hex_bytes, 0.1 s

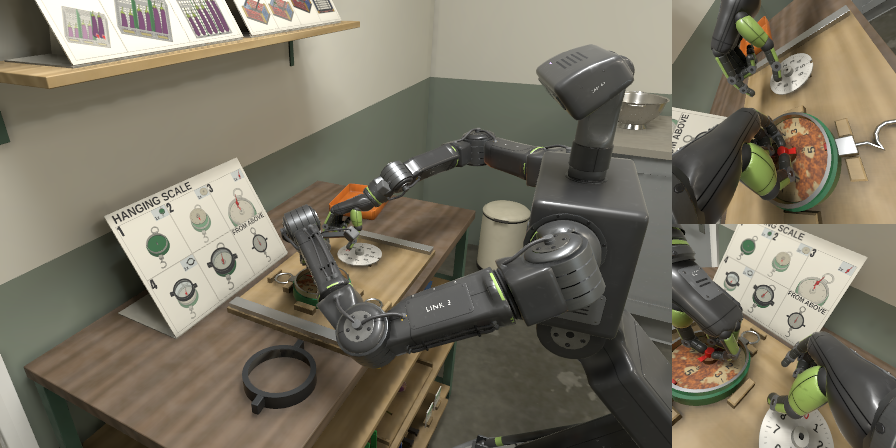R -7 612 1125, -24 93 -29, -95 -17 25, 27, tips 15 17 124, 15 76 126, 7 43 74, -9 40 66, -22 39 60. L -50 650 1003, -1 100 -4, -16 -4 -99, 1, tips 17 -35 106, 19 -59 109, 6 -44 71, -10 -40 62, -21 -40 56. Base. Camera 1521, -1 45 90, 100 2 0

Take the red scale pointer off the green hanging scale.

800800800800800800B6D8008008008008008008008008008008008008008008007FC8007F28008017F1FFF7F78328237F07D38238008008008008008008007FE7ED800800800
